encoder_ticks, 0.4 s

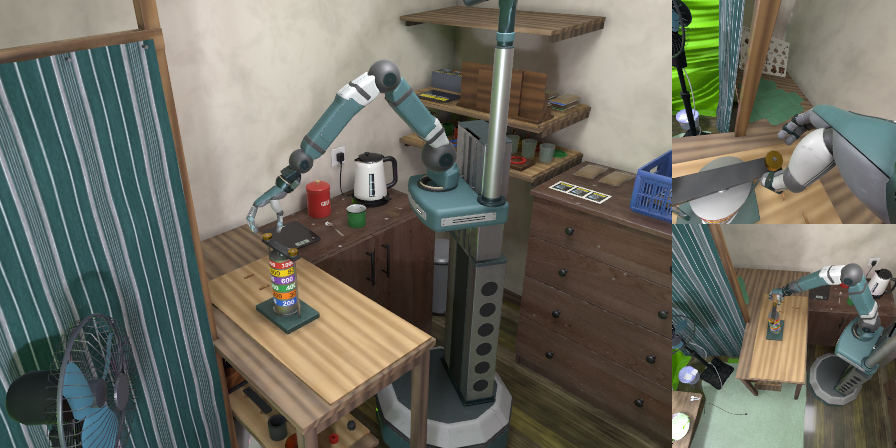R joints -9 28 107 4 28, 653 119 298, 7 29 -95, 97 -23 0, 57, tips 15 11 124, 24 83 125, 7 83 125. Torso joints 792. Base. Camera 659 1692 1116, -13 -88 -46, -98 17 -5
1950,2366,3268,2096,2364,57,15,11,124,24,83,125,7,83,125,792,0,0,2048

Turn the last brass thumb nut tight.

1948,2255,3328,2159,2257,60,15,9,124,24,84,125,6,84,125,792,0,0,2048
